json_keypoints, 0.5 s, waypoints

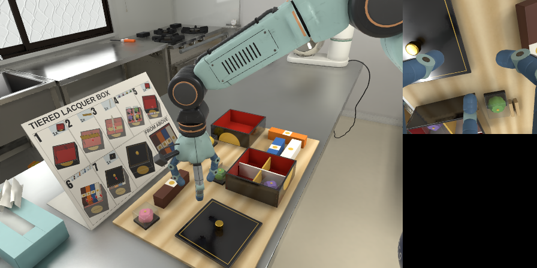R 534 77 98, -1 0 -100, 49 -87 -1, 65, tips 0 -40 146, 35 21 146, -35 21 146. Base. Camera 317 577 553, 32 -80 -50, -94 -35 -4
{"arm": {"points": [535.3, 77.0, 218.4, 513.1, 114.2, 98.7, 554.9, 40.0, 98.2], "thumb": [0.0, -40.4, 146.3], "index": [35.2, 20.5, 146.3], "middle": [-35.1, 20.6, 146.2]}, "base": [0.0, 0.0, 0.000]}

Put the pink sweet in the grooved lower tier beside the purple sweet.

{"arm": {"points": [644.2, 156.1, 196.0, 624.6, 195.2, 76.3, 662.1, 118.4, 75.7], "thumb": [0.0, -40.6, 146.3], "index": [35.4, 20.8, 146.4], "middle": [-35.3, 20.9, 146.2]}, "base": [-0.1, 0.0, 0.000]}
